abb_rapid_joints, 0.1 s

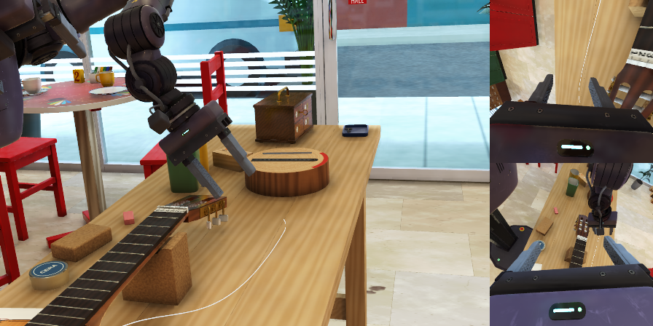R joints 111 65 -78 116 -66 53 -136, 393 -101 365, -12 75 -65, 85 42 33, 110. L joints 117 31 -119 116 -70 -21 -90, 536 140 141, 56 12 -82, -81 -11 -58, 62. Torso joints 654. Camera 976 -691 463, -43 85 -30, 90 43 -7
T_ROB_R: MoveAbsJ [110.6,65.4,-77.8,115.7,-65.7,52.5,-136.5], vmax, fine, tool0;
T_ROB_R: g_MoveTo 110.0;
T_ROB_L: MoveAbsJ [116.7,31.0,-118.8,115.6,-69.5,-20.8,-89.6], vmax, fine, tool0;
T_ROB_L: g_MoveTo 62.0;
Set_torso [654.3];

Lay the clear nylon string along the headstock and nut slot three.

T_ROB_R: MoveAbsJ [110.6,65.4,-77.8,115.8,-65.7,52.6,-136.4], vmax, fine, tool0;
T_ROB_L: MoveAbsJ [112.2,30.1,-118.0,102.3,-65.7,-11.1,-102.5], vmax, fine, tool0;
T_ROB_L: g_MoveTo 58.0;
